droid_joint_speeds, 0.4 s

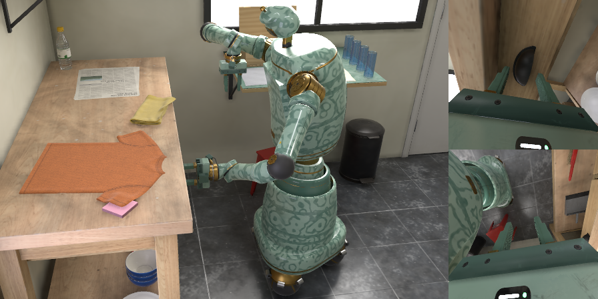R joints 115 32 -76 137 -110 118 -23, 326 -102 968, 0 0 -100, 100 1 0, 45. L joints 56 50 -89 104 -32 -79 50, 596 246 766, 100 1 0, 0 2 -100, 56. Torso joints 202. Base. Camera 678 1768 1737, -15 -86 -49, -99 16 1

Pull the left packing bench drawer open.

[0.00, 0.00, 0.00, 0.00, 0.00, 0.00, 0.00, 0.59, 0.06, -0.05, 0.01, -0.12, 0.00, 0.09, 0.00, 0.54, 0.001, 0.000, 0.000, 0.000]
